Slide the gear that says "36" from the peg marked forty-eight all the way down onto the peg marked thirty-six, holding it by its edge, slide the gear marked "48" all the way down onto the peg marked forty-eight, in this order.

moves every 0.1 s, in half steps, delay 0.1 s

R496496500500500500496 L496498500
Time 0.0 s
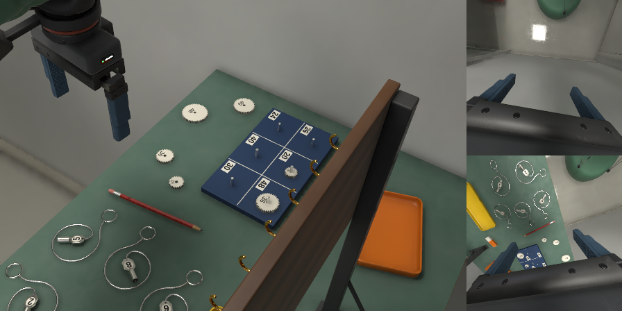C547 R460623380500600500423500564110e391549275 L383612519500600500423500564110e272576576

R506502501500506500500
R522508502500518500489
R540516503500528500500 L498496500
R548520506500534500494
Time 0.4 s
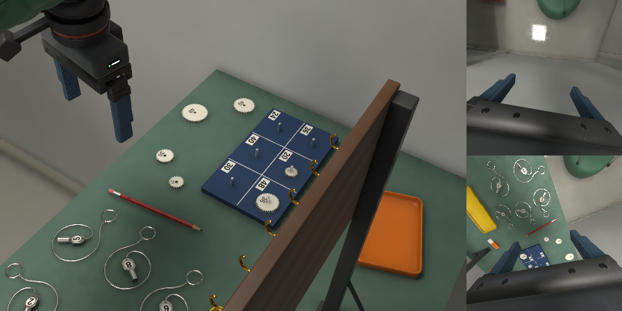C547 R464625380500600500431500572099e394549277 L383612519500600500423500564110e272576576

R554524507500538498500
R554524507500540498494
R554522505500540498500
R552522504500540500493e545496538
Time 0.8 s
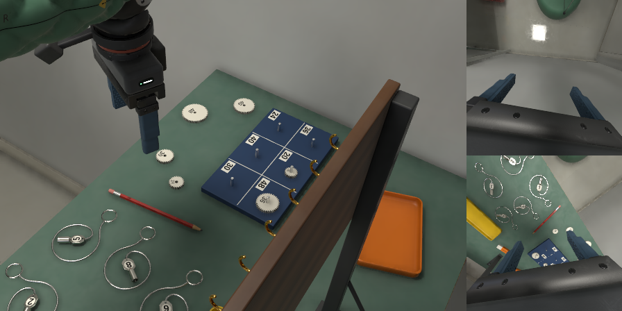C547 R475630382500600500450500587087e399548281 L383612519500600500423500564110e272576576

R552522504500540500500e545496540
R552522504500538498494
R550524506500538498500
R550526506500538498494
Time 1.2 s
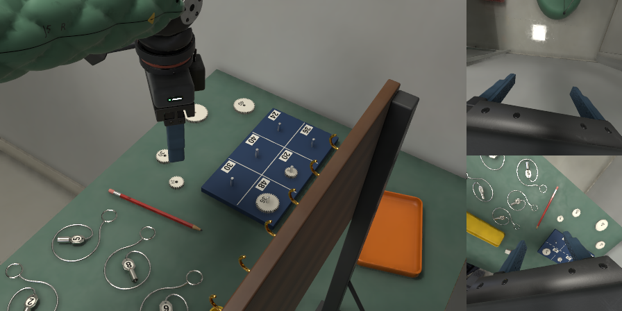C547 R486636383500600500477500597074e406546288 L383612519500600500423500564110e272576576

R548526504500538498500
R550528504500540498493
R548528506500540500500e549508542
R546530506500538500494e547508542
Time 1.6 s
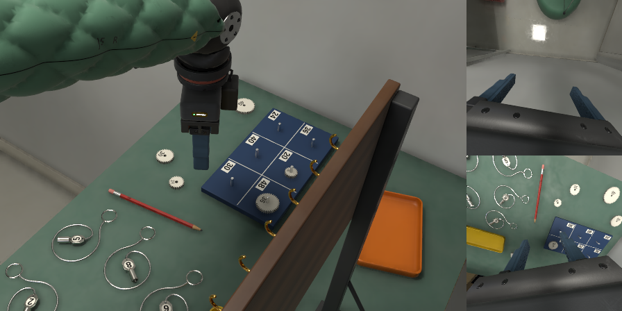C547 R498643384500600500509500600061e416547296 L383612519500600500423500564110e272576576

R546532504500538498500
R544534504500540498500
R546538504500540498500
R550546504500536498500
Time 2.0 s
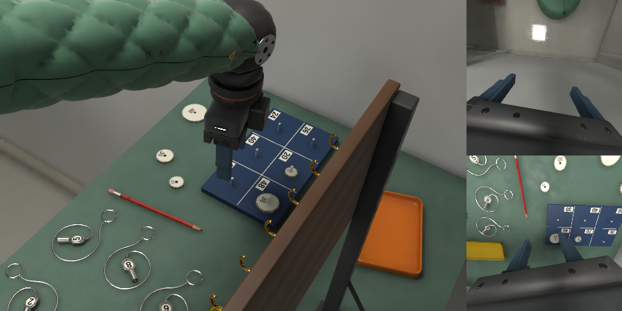C547 R509651385500600500537500593055e423549303 L383612519500600500423500564110e272575576

R552556504500536498500e558534545
R552564506500538500500e558534549
R542560506500532500500
R528546504500524498500 L496498500
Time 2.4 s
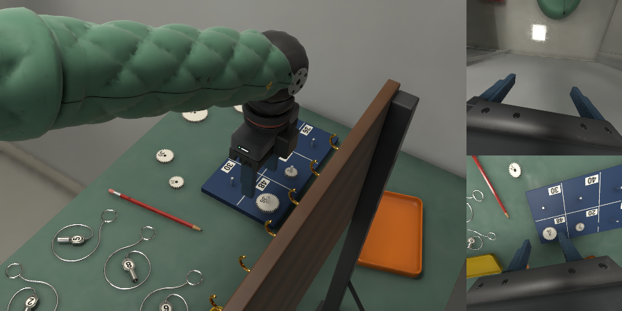C547 R518663386499600500557501582055e430553309 L383612519500600500423500564110e272575576

R514524501500514498500
R502504500502506498500
hold
R496496500500500498500
